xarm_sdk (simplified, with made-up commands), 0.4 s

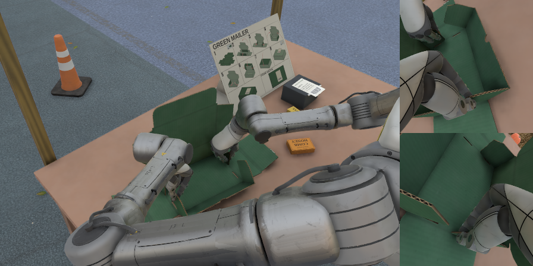R 589 -104 35, 13 -30 -94, 40 89 -23, 0, tips 17 40 134, 18 54 135, 7 49 68, -11 47 60. L 557 150 80, -1 24 -97, -4 97 24, 0, tips 17 -42 134, 18 -57 135, 7 -47 75, -11 -43 67. Base. Camera 24 559 938, 54 -51 -67, -69 -73 0
right.set_servo_cartesian([588.7, -104.3, 35.5, -166.3, 13.5, 159.1])
right.set_gripper_position(0)
right.move_thumb(16.8, 40.2, 134.1)
right.move_index(18.1, 54.1, 135.2)
right.move_middle(7.2, 48.6, 67.7)
right.move_ring(-10.8, 46.9, 60.2)
left.set_servo_cartesian([557.5, 150.4, 79.8, 165.9, 0.0, -177.9])
left.set_gripper_position(0)
left.move_thumb(17.2, -42.5, 133.8)
left.move_index(17.7, -57.0, 135.2)
left.move_middle(6.8, -47.0, 75.4)
left.move_ring(-10.7, -43.5, 66.8)
base.move(0.0, 0.0, 0.0)

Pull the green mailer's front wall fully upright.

right.set_servo_cartesian([589.5, -105.4, 31.5, -165.9, 13.4, 159.0])
right.move_thumb(22.8, 65.2, 124.1)
right.move_index(21.2, 36.3, 127.0)
right.move_middle(7.2, 47.9, 68.3)
right.move_ring(-10.8, 46.3, 60.4)
left.set_servo_cartesian([587.2, 142.6, 65.7, 172.3, 0.2, -165.2])
left.move_thumb(19.2, -62.5, 125.8)
left.move_index(20.8, -39.7, 127.1)
left.move_middle(6.8, -47.0, 70.5)
left.move_ring(-10.7, -44.5, 62.8)
